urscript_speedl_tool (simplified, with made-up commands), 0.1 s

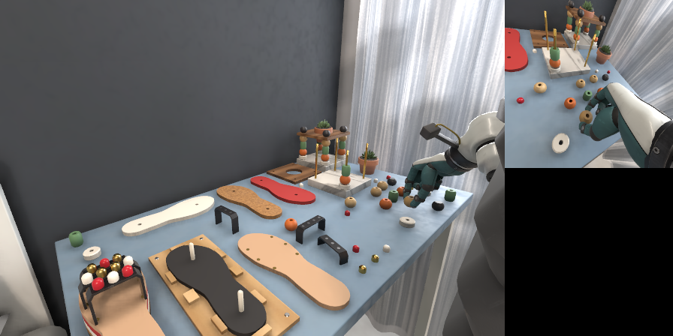R 382 305 598, -31 95 3, 11 0 99, 14, tips 15 25 124, 16 63 125, 6 44 70, -10 40 62, -21 39 56. Base. Camera 346, -1 33 94, 100 4 0

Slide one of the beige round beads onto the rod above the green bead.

speedl(in_tool([0.136, 0.097, -0.097, 0.00, 0.00, 0.00]), a=5)
rq_move(255)
set_thumb([0.000, 0.000, 0.000])
set_index([0.000, 0.000, 0.000])
set_middle([0.000, 0.001, -0.016])
set_ring([0.000, -0.001, -0.015])
set_little([0.000, 0.000, 0.000])
set_base([0.000, 0.000, 0.00])
